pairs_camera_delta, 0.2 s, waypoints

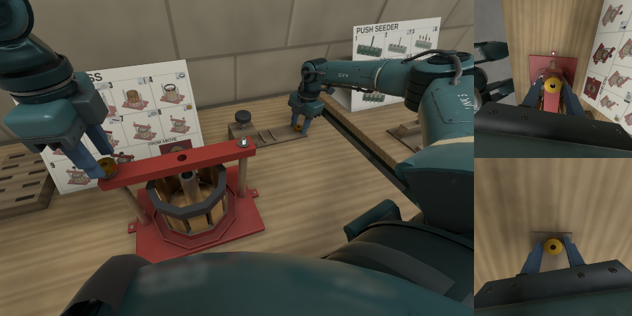R 228 -114 732, 0 68 74, 54 62 -57, 42. L -224 2 325, 0 68 73, -15 -72 67, 42. Base. Head -28 47. Camera 485, 0 -68 -74

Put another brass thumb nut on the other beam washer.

R: position x=+0 y=+3 z=+3 rotation rx=+0.1 ry=+0.0 rz=+0.0 | L: position x=-1 y=+8 z=+9 rotation rx=+0.1 ry=+0.0 rz=-0.1 | base forward=+0 left=+0 turn_left=+0.0
